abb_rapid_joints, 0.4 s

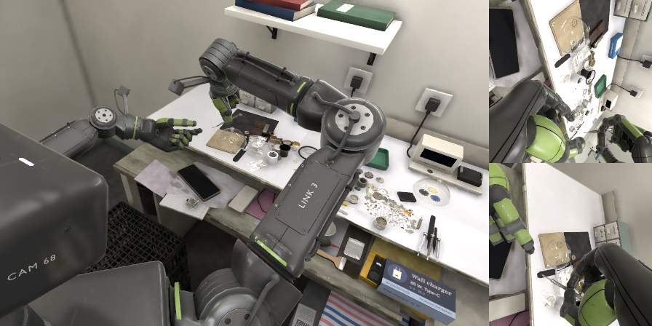R joints 136 48 -123 93 90 -77 31, 530 -321 1097, -12 -30 -95, 99 4 -14, 0, tips 17 38 106, 19 53 108, 6 43 67, -10 41 60, -21 40 54. L joints 80 0 -72 52 131 -49 89, 544 -233 1079, -32 -91 28, -34 38 86, 13, tips 15 -27 125, 15 -67 126, 6 -44 74, -10 -40 66, -21 -39 59. Torso joints 369. Camera -110 -171 1544, 71 -23 -67, -25 -97 7
T_ROB_R: MoveAbsJ [135.8,47.6,-122.9,93.2,89.8,-76.5,31.4], vmax, fine, tool0;
T_ROB_R: g_MoveTo 0.0;
T_ROB_R: Set_thumb [17.4,37.8,106.4];
T_ROB_R: Set_index [19.0,52.8,108.0];
T_ROB_R: Set_middle [6.3,43.4,66.8];
T_ROB_R: Set_ring [-9.5,41.2,59.9];
T_ROB_R: Set_little [-21.1,40.4,54.2];
T_ROB_L: MoveAbsJ [80.2,-0.3,-72.5,52.4,131.0,-49.3,89.2], vmax, fine, tool0;
T_ROB_L: g_MoveTo 13.3;
T_ROB_L: Set_thumb [14.9,-26.9,124.6];
T_ROB_L: Set_index [15.2,-66.6,125.7];
T_ROB_L: Set_middle [6.5,-43.8,74.1];
T_ROB_L: Set_ring [-9.7,-40.2,66.3];
T_ROB_L: Set_little [-21.5,-39.1,59.5];
Set_torso [368.8];

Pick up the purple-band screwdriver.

T_ROB_R: MoveAbsJ [134.8,42.2,-122.6,89.6,89.9,-79.4,37.4], vmax, fine, tool0;
T_ROB_R: Set_thumb [17.4,39.8,105.4];
T_ROB_R: Set_index [19.2,50.2,106.6];
T_ROB_R: Set_middle [6.3,44.4,65.8];
T_ROB_R: Set_ring [-10.5,42.2,58.9];
T_ROB_R: Set_little [-21.1,40.4,53.2];
T_ROB_L: MoveAbsJ [80.2,-0.4,-72.5,52.4,130.9,-49.1,89.3], vmax, fine, tool0;
T_ROB_L: g_MoveTo 12.8;
T_ROB_L: Set_thumb [14.5,-26.8,124.1];
T_ROB_L: Set_index [14.8,-66.5,124.8];
T_ROB_L: Set_middle [6.4,-43.7,75.0];
T_ROB_L: Set_ring [-9.8,-40.3,66.5];
T_ROB_L: Set_little [-21.2,-39.1,60.0];
